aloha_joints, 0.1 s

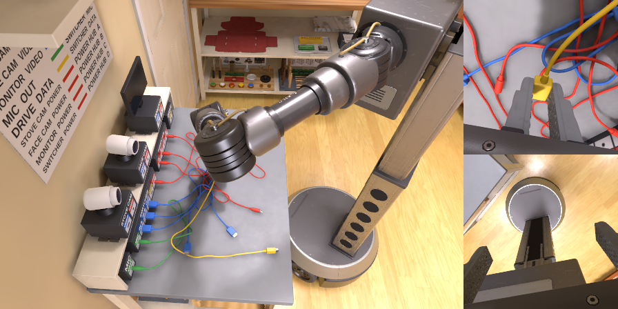R joints 140 23 -80 132 -74 53 -149, 293 -119 512, 0 0 -100, 0 -100 0, 110. L joints 75 74 -107 116 -45 -18 88, 405 419 73, 23 -16 -96, 59 81 0, 17. Torso joints 895. Base. Camera -53 916 924, 39 -50 -78, -80 -60 -1
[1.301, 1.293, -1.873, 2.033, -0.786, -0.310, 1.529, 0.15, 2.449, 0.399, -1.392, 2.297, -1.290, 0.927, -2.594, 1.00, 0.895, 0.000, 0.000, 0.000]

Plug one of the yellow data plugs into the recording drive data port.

[1.293, 1.176, -1.836, 1.995, -0.818, -0.413, 1.843, 0.00, 2.448, 0.401, -1.393, 2.297, -1.290, 0.927, -2.595, 1.00, 0.895, 0.000, 0.000, 0.000]
